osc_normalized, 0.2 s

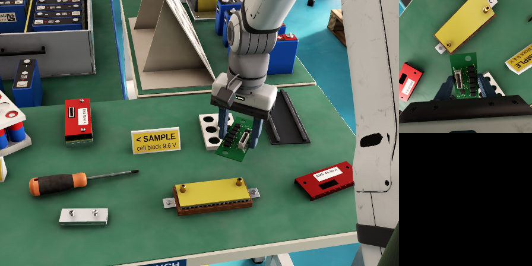R 580 81 72, 1 0 -100, 43 90 1, 53. Camera -110 209 630, 78 -6 -62, -4 -100 5

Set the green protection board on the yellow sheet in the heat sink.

[-0.235, 0.144, -0.003, 0.005, 0.001, -0.650, 0.08]
